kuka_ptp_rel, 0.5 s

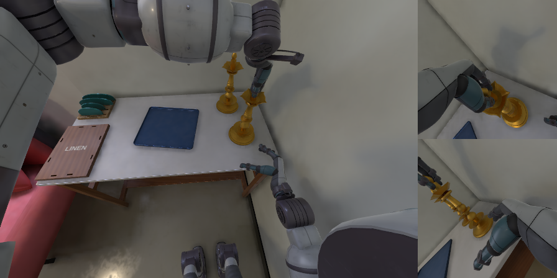R joints -22 8 8 140 4 -27 88, 438 -248 90, 74 57 -35, 58 -81 -8, 119, tips 21 -14 152, 30 130 154, 6 130 155. L joints 120 10 -96 103 63 -67 68, 627 -259 302, 0 1 -100, -83 55 1, 15, tips 25 -38 153, 34 -75 154, 8 -72 154. Torso joints 494. Camera 177 -10 650, 56 -8 -82, -13 -99 0

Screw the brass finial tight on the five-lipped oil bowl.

R: PTP_REL {A1 -0.04, A2 0.05, A3 0.05, A4 -0.02, A5 0.07, A6 0.06, A7 0.04}
L: PTP_REL {A1 -0.37, A2 0.43, A3 0.28, A4 -0.18, A5 0.72, A6 1.73, A7 -3.63}
L: GRIP(0.4)
L: SET_thumb({thumb_x -2.0, thumb_y 0.6, thumb_z 0.0})
